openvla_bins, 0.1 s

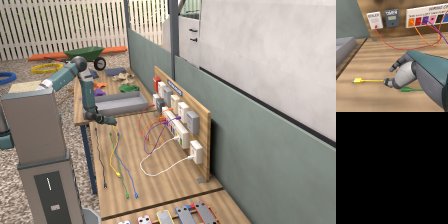R -424 91 2067, -5 36 93, 100 8 2, 15, tips 15 26 125, 15 68 126, 7 43 74. Base. Camera 964, -4 -91 -40

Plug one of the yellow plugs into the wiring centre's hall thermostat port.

122 123 141 134 124 123 39 128 128 128 128 128 128 128 128 128 128 128 128
